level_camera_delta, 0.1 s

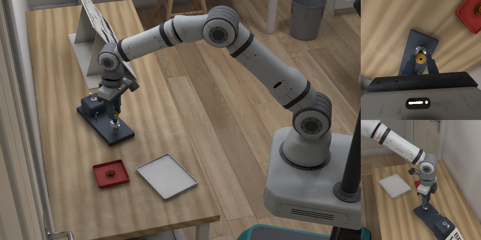R -208 1256 1580, -1 100 0, -48 -1 -88, 27. Camera 1356, 1 63 78, 100 -1 0

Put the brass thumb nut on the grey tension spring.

R501502500500500500490
